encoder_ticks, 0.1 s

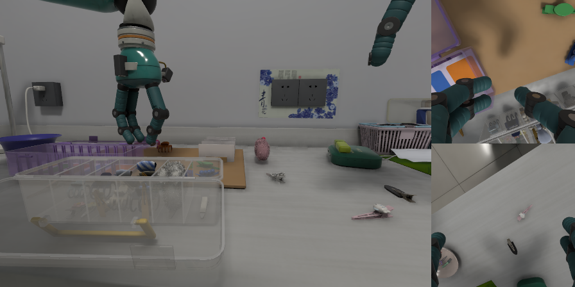R joints 137 52 -71 105 112 -98 -4, 438 -32 943, 0 0 -100, 0 100 0, 126, tips 0 -75 146, 12 74 147, -12 74 147. L joints 137 113 -101 126 -78 85 -47, 399 377 833, 0 1 -100, 6 -100 -1, 25, tips 0 21 146, 12 -21 146, -12 -21 146. Torso joints 306. Base. Head 34 10. Camera 163 53 884, 81 56 -17, 56 -83 0
3609,2639,1235,3244,3326,936,2005,126,0,-75,146,12,74,147,-12,74,147,3606,3331,895,3485,1161,3015,1517,25,0,21,146,12,-21,146,-12,-21,146,306,0,0,2048,2439,2161

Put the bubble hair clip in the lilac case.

3609,2640,1235,3244,3326,936,2005,126,0,-75,146,12,74,147,-12,74,147,3593,3208,919,3467,1176,2982,1544,26,0,22,145,12,-21,146,-12,-21,146,306,0,0,2048,2438,2161
